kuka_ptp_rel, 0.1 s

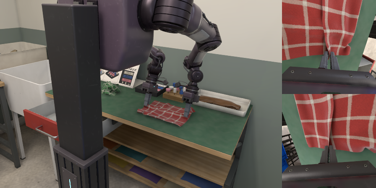R joints 72 5 -120 41 -71 23 38, 484 -129 849, -34 -2 -94, 94 4 -34, 2. L joints 73 7 -120 49 -68 22 47, 468 114 848, -34 -1 -94, -94 -4 34, 7. Torso joints 875. Base. Camera -536 -554 1404, 76 53 -38, 58 -81 2

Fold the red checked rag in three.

R: PTP_REL {A1 0.04, A2 -0.12, A3 -0.09, A4 -0.27, A5 -0.07, A6 0.18, A7 -0.15}
R: GRIP(16.9)
L: PTP_REL {A1 0.07, A2 -0.19, A3 -0.06, A4 -0.32, A5 -0.11, A6 0.21, A7 -0.13}
L: GRIP(16.9)
